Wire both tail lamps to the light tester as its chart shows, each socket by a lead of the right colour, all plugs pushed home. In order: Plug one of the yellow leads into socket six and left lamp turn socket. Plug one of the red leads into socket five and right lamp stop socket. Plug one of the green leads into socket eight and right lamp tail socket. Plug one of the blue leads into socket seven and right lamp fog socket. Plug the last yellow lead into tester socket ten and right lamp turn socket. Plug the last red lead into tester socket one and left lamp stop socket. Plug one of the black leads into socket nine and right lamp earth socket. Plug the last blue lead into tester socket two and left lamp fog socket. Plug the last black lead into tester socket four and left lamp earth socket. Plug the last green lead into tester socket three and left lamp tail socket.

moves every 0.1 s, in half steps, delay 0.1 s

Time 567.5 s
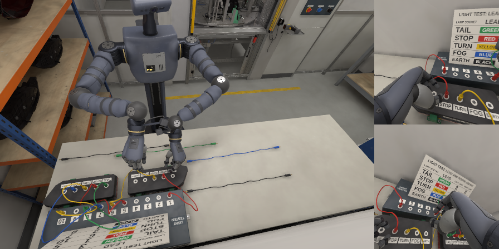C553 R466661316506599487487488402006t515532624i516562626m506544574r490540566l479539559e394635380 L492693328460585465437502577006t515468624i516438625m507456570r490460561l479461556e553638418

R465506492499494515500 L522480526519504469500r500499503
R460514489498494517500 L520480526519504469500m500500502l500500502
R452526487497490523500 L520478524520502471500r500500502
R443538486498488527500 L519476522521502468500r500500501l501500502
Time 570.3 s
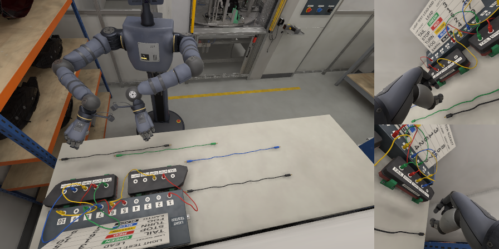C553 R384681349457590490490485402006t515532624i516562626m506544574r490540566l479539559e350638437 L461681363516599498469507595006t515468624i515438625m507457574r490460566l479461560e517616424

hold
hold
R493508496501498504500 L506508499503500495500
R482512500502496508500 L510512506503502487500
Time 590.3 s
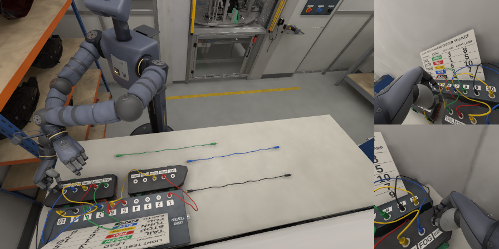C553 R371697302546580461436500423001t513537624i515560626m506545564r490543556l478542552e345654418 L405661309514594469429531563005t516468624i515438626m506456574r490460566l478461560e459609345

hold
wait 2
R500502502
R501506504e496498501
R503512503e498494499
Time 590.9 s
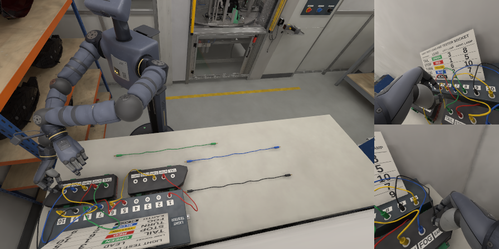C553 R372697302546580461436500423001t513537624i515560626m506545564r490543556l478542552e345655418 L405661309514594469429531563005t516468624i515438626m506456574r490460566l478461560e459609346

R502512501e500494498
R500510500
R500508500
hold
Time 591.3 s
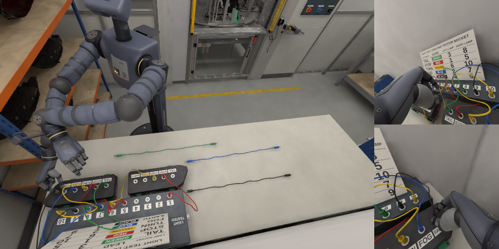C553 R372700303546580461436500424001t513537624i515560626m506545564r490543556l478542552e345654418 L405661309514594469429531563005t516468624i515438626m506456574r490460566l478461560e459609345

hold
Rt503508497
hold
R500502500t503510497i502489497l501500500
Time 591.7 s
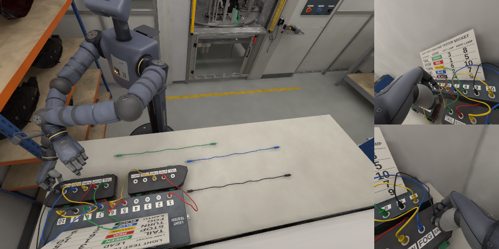C553 R372700303546580461436500423001t514537624i515560626m506545564r490543556l478542552e345654418 L405661309514594469429531563005t516468624i515438626m506456574r490460566l478461560e459609345

R500504502t502515495i503484494m500499500
R500508502t502518493i503481492
R500510500t503522491i504477490
R500512500t504526489i505475489m500500499
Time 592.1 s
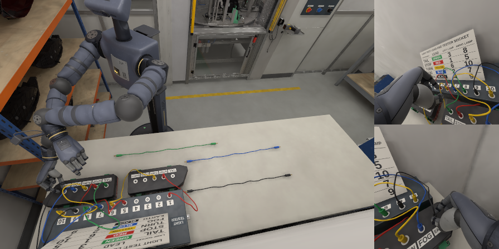C553 R372700303546580461436500423000t514537624i516559626m506545564r490543556l478542552e345654418 L405661309514594469429531563005t516468624i515438626m506456574r490460566l478461560e459609345

Rt504529487i505472487l500500499
Rt505532484i506469484
Rt506534482i507466481
hold
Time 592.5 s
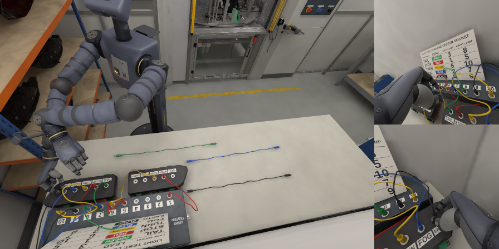C553 R372701303546580461436500423000t514538624i517559626m506545563r490543556l478542551e346655418 L405661309514594469429531563005t516468624i515438626m506456574r490460566l478461560e459609345

R500504500
R500508500
R500512500
R500518500
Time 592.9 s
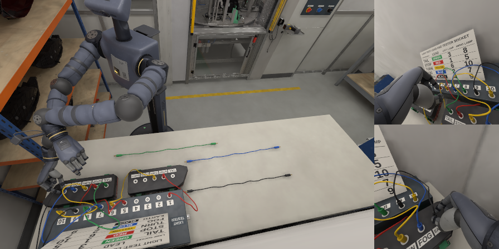C553 R372702303546579461436500423000t514539623i516559626m506545563r490543556l478542551e346655418 L405661309514594469429531563005t516468624i515438626m506456574r490460566l478461560e459609345

R500524500
R500528500502500500500
R500532500
R500534500
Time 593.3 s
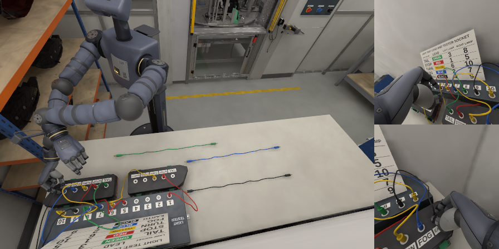C553 R372703303547579460436499423000t515539623i516559626m506545563r490543556l478542551e347656418 L405661309514594469429531563005t516468624i515438626m506456574r490460566l478461560e459609345

R500532500t505532483i507464480
hold
L499504494
hold
hold
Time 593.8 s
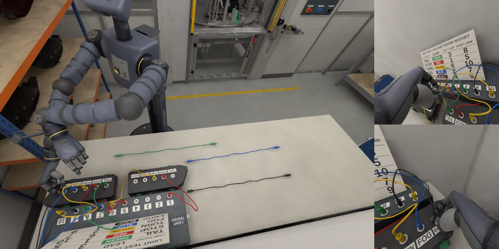C553 R372704303547579460436499423000t515539623i516559626m506545563r490543556l478542551e347656418 L405661309514594469429531563005t516468624i515438626m506456574r490460566l478461560e459609345

R500526500
R500518500t503525489i505472487
R500510500502500500500t501509497i501490497
R500500500500500500500t500499500i500501500
R500496500t500498500i500502500
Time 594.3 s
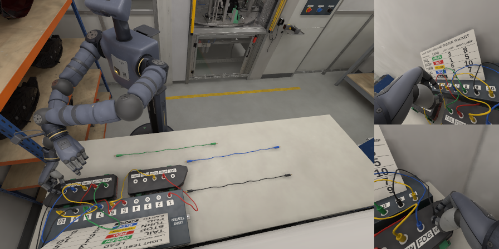C553 R372703303547579460436499423000t515538623i516559626m506545563r490543556l478542551e346656419 L405661309514594469429531563005t516468624i515438626m506456574r490460566l478461560e459609345

R500492500t501497500i500503500
R497484503498500500500e486486501
R493478506e478480503
R487468513502500501500t500498500i500500499m500499504r500499502l500499503 L500500498500502500500
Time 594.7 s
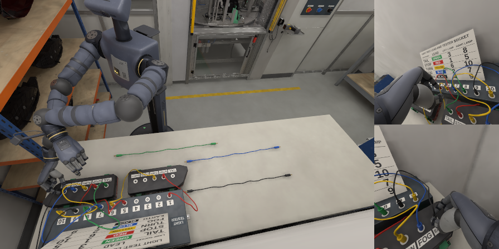C553 R372701303547579460436498423004t515535624i516563626m506545563r490543556l478542551e345655419 L405661308514594469429531563005t516468624i515438626m506456574r490460566l478461560e459609345

R480456521505500503500r500497504 L501500494501506496500e501484504
R474456529510502510500t500498501m500498505r500498506l501498506 L502500483502512489500e496474507
R472462537516502515500i499499500m500500506r500499504l500499504 L502500475505518485500e494474508
R471468544519502520500l500500503 L503506469506522480500e497486505
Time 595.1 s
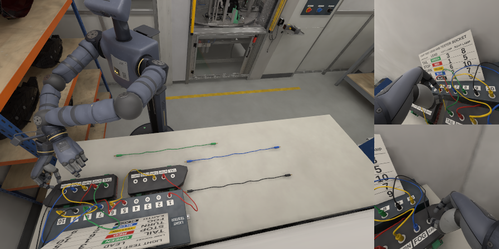C553 R367693307543582462435499424005t515533624i516563625m507543567r490540560l478540554e337650421 L406661306516594469433533567005t516468624i515438626m506456574r490460566l478461560e458606346

R470474546522502524500m500500503r500500502l500500502 L504512466505526476500e499494502
R468480548524502525500m500500502r500500502 L503524470505528476500
R468480548526504525500m500500502r500500502 L502532475505528476500
R468480546527504527500r500500502l501500501 L501536479507528476500
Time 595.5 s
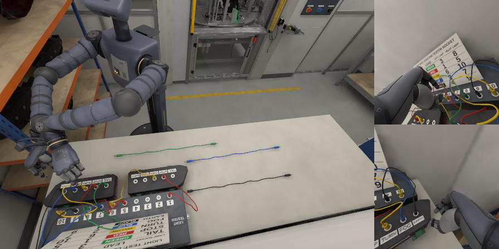C553 R360688318528593475434500425006t515532625i515562625m507543572r490540564l478540558e331641423 L406664300526591469453540579005t516468624i515438626m506456574r490460566l478461560e458605347

R470482546524502525500m500501502 L502538481507528476500
R468482548524502525500 L501538479505528476500
R468482548524504525500e494460501 L501538479505530476500
R470482546524504525500 L502538481505528478500
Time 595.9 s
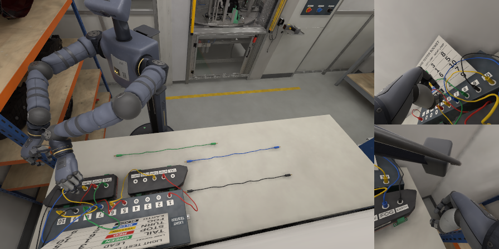C553 R352684329509599492432501427006t515532625i515562625m507544574r490540566l479540559e329634424 L407672295536587467479542588005t516468624i515438626m506456574r490460566l478461560e457608346

R471484542523502521500 L503534485505524478500e508522492
R478488530518502516500 L502524489503518485500e510520491
R486494520511502512500 L500516492502512491500e509518494
R494498512 L501508496501506496500
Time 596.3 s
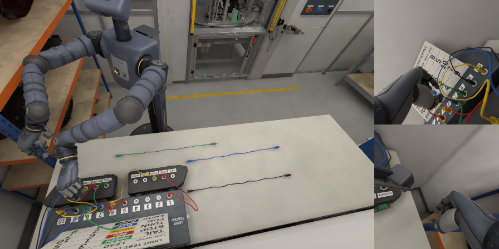C553 R346680338493599508430501429006t515532625i515562625m507544574r490540566l479540559e328627424 L408679291543582463502541591005t516468624i515438626m506456574r490460566l478461560e458612345

hold
hold
hold
hold
L500500500
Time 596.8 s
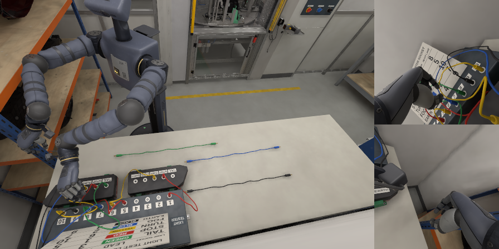C553 R345680340491599510429501429006t515532625i515562625m507544574r490540566l479540559e328626424 L408680290544581462505540591005t516468624i515438626m506456574r490460566l478461560e459613344

R502502500
hold
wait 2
R500500500 B498500500
B492500499
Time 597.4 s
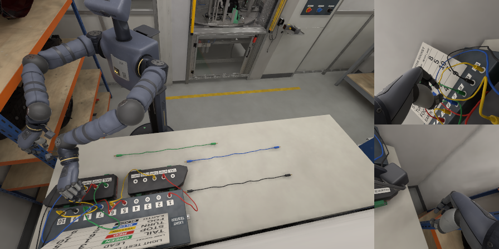C553 R345680340491599510430501429006t515532625i515562625m507544574r490540566l479540559e329626424 L408680290544581462505540591005t516468624i515438626m506456574r490460566l478461560e459613344

B483500498
B473500496
B464500495
B457500494
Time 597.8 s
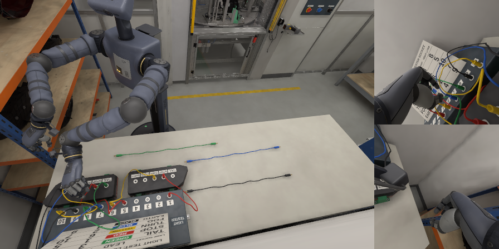C553 R348681345491599511429501429006t515532625i515562625m507544574r490540566l479540559e332626430 L411681295544581462506540592005t516468624i515438626m506456574r490460566l478461560e463613350

B450500494
B444500493
B439501492
B435501491
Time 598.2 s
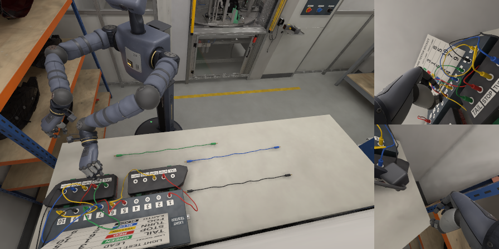C553 R359681364491599510428501431006t515532625i515562625m507544574r490540566l479540559e344626450 L420681314543581461507540591005t516468624i515438626m506456574r490460566l478461560e473613367

B433501493
B432500494
B431500493
B433501492
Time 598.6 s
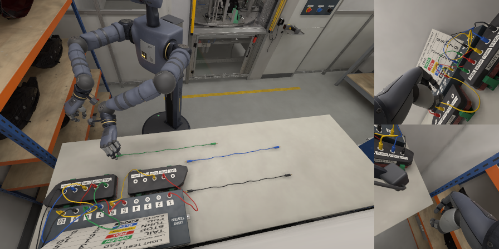C553 R373680391492599510426501432006t515532625i515562625m507544574r490540566l479540559e361626476 L434680339542581460510540591005t516468624i515438626m506456574r490460566l478461560e488613390

B436501491
B440500494
B444500495
B451500494
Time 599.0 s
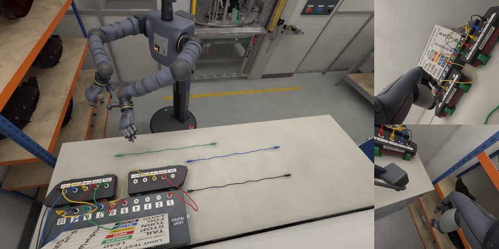C553 R388680416492599510425501434006t515532625i515562625m507544574r490540566l479540559e377626501 L447680362541581459512540591005t516468624i515438626m506456574r490460566l478461560e502613412

B458500494
B466500495
B474500496
B483500498
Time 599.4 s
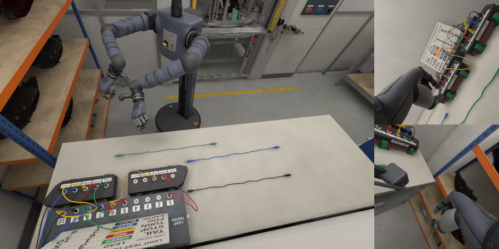C553 R399680432492599511424501435006t515532625i515562625m507544574r490540566l479540559e389626517 L457680378540581458513540591005t516468624i515438626m506456574r490460566l478461560e512613427

B492500500
B500500504
B505500511
B508500520
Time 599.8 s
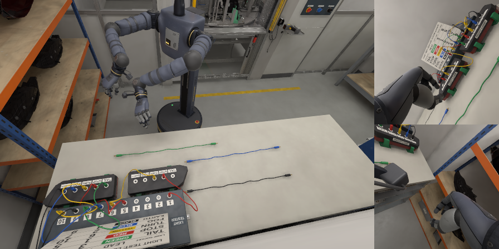C553 R401680436492599511424501435006t515532625i515562625m507544574r490540566l479540559e392626521 L459680381540581458513540591005t516468624i515438626m506456574r490460566l478461560e515613430

R501500498 B511501529
L504500499 B514501537
L506500499 B517501544
R501502498 B520501551
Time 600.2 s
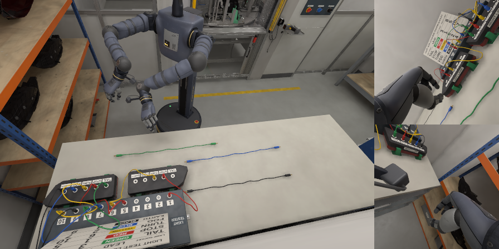C553 R409680424491599510429501429006t515532625i515562625m507544574r490540566l479540559e393626508 L471680374544581461506540591005t516468624i515438626m506456574r490460566l478461560e523613428

B523501558
B525502564
R501500498 L502502500 B526502569
R504498499500498502500 B528502572
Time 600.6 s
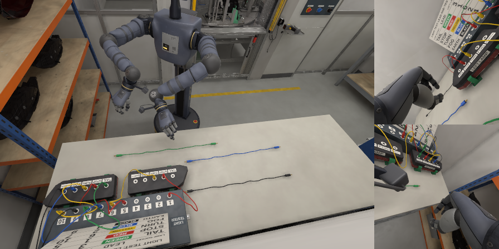C553 R428680401490599508443501418006t515532625i515562625m507544574r490540566l479540559e398627481 L498680363550581470490540591005t516468624i515438626m506456574r490460566l478461560e540613425

L504500501 B529502575
R500500500500500500500 B530503578
B531503580
B532503579
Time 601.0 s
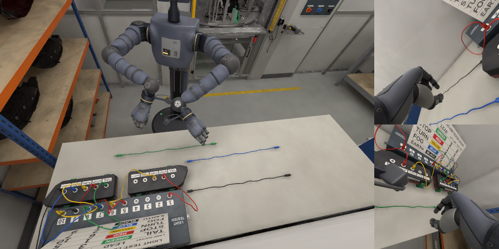C553 R460680377487599506464501407006t515532625i515562625m507544574r490540566l479540559e412626448 L537680357555581482469540586005t516468624i515438626m506456574r490460566l478461560e563613427

B531503578
B530503577
B529502575
B528502571
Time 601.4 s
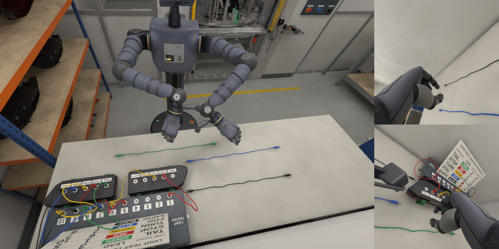C553 R498681360486599503488501401006t515532625i515562625m507544574r490540566l479540559e434627418 L578680360558581496448540576005t516468624i515438626m506456574r490460566l478461560e586613435

B526502568
B524502564
B522502557
L498498500 B520502550
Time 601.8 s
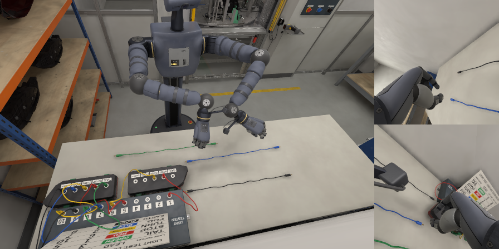C553 R534681354486599500509501400006t515532625i515562625m507544574r490540566l479540559e459627397 L612680371557581509434540563005t516468624i515438626m506456574r490460566l478461560e604613445

B517501543
R496498501 B513501535
L496498499 B510501528
R496498501 B507501521
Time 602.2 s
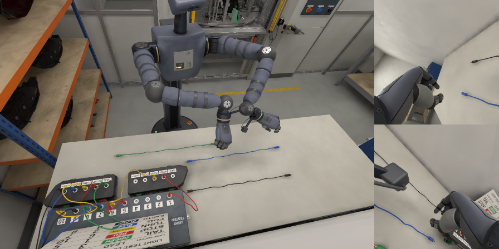C553 R557681354486599498522501403006t515532625i515562625m507544574r490540566l479540559e476626386 L632681381556582516426540554005t516468624i515438626m506456574r490460566l478461560e614613453

B504501512
R496500499 L498498499
L496498499
hold
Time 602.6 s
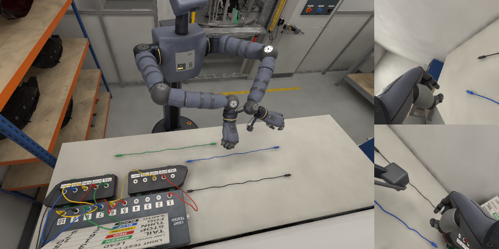C553 R563681355486599497526501403006t515532625i515562625m507544574r490540566l479540559e481627383 L637680384555581518424540551005t516468624i515438626m506456574r490460566l478461560e616614456

R500498502
hold
hold
hold
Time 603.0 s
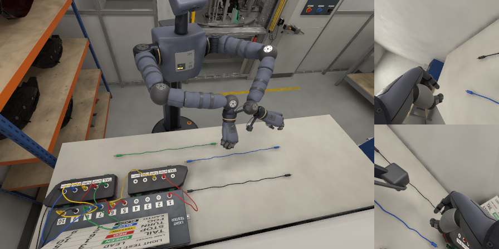C553 R562680355486599497526501403006t515532625i515562625m507544574r490540566l479540559e481626383 L637680384555581518424540551005t516468624i515438626m506456574r490460566l478461560e616614456

hold
R492504500499500504500 L502504500504504499500 B500500500
R482510500496502511500 L508510498508508498500e507516504
R469518499494502518500 L516518496514516497500e512524509
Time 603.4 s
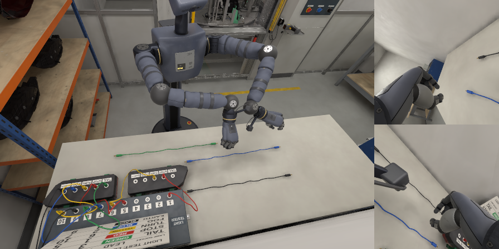C553 R562681355485599497526501404006t515532625i515562625m507544574r490540566l479540559e481626383 L637681384556581519424540552005t516468624i515438626m506456574r490460566l478461560e616614456

R458524497493502524500 L521524495519522494500e515530513
R450526497493502530500 L525528494521526493500e515530513
R448528498491504533500 L525530492523528493500e510520510
R448530498489504533500 L525530492523528493500e511522512
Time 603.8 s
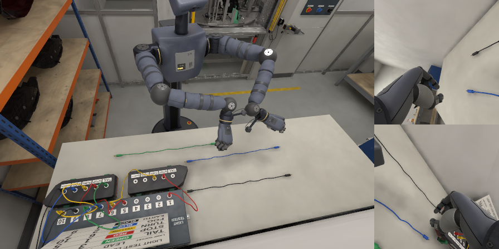C553 R553685354468594493525501403006t515532625i515562625m507544574r490540566l479540559e481627383 L641685383562576521435534568005t516468624i515438626m506456574r490460566l478461560e619620458

R446532498489502533500 L525530494523526493500e514528517
R446532498491502533500 L525530494523526493500e512522516
R446532498491504531500 L525530494523528493500e512524516
R446532496491504531500 L525530494523528493500
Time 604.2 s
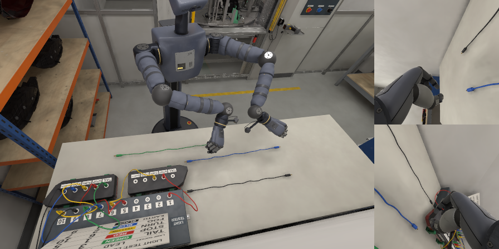C553 R540692354446583487522499403006t515532625i515562625m507544574r490540566l479540559e483628384 L647692381570568520452524585005t516468624i515438626m506456574r490460566l478461560e621625461

R446532496491504533500 L525530494521528495500
R450536497491504531500 L523534495521526495500e508516508
R456540498492502527500 L522538497519522494500
R469548499494502520500 L514546497511516495500e501532504
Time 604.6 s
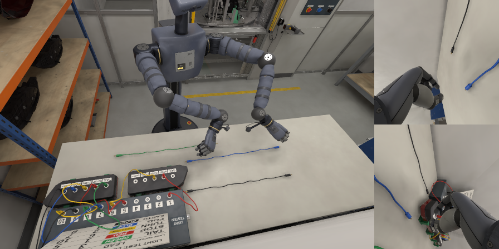C553 R528699353427567484520497402006t515532625i515562625m507544574r490540566l479540559e484633385 L653699380577561517472509596005t516468624i515438626m506456574r490460566l478461560e623629463

R481552498496502511500 L508550498506510499500
R492544500499500504500 L504544499504504499500
R498530500 L500530500
R498514500 L498514500
